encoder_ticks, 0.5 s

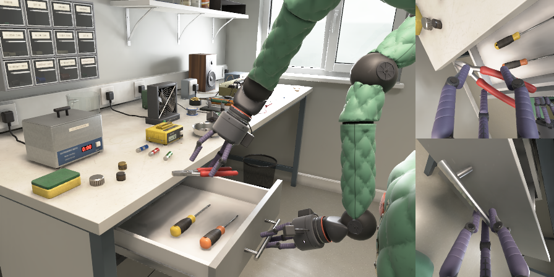R joints -30 47 84 60 39 -71 75, 435 50 23, 87 -1 -50, 50 0 87, 19. L joints -17 31 34 84 103 -48 73, 602 108 229, 40 36 -84, 4 -92 -38, 64. Torso joints 178. Camera 229 801 559, 45 -84 -31, -88 -48 2
1702,2577,3008,2734,2489,1243,2903,19,1852,2401,2440,2999,3223,1503,2883,64,178

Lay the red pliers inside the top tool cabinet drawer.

1700,2578,3008,2733,2488,1242,2904,0,1802,2430,2488,3011,3102,1635,2852,55,178
